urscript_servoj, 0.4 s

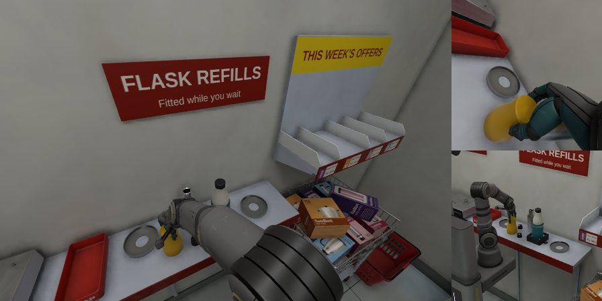R joints 41 -8 56 132 30 18 -28, 422 136 94, 0 0 -100, 94 34 0, 48, tips 14 10 104, 18 71 105, 3 71 105. Torso joints 520. Base. Camera 19 120 653, 75 -37 -54, -44 -90 0
servoj([0.7125, -0.1445, 0.9856, 2.3021, 0.5175, 0.3072, -0.4874])
rq_move(102)
set_thumb([0.014, 0.010, 0.104])
set_index([0.018, 0.071, 0.105])
set_middle([0.003, 0.071, 0.105])
set_torso([0.520])
set_base([0.000, 0.000, 0.0000])

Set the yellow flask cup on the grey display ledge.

servoj([0.4565, -0.1065, 0.7441, 2.3025, 0.3658, 0.2896, -0.3585])
rq_move(148)
set_thumb([0.016, 0.040, 0.097])
set_index([0.017, 0.051, 0.102])
set_middle([0.004, 0.058, 0.103])
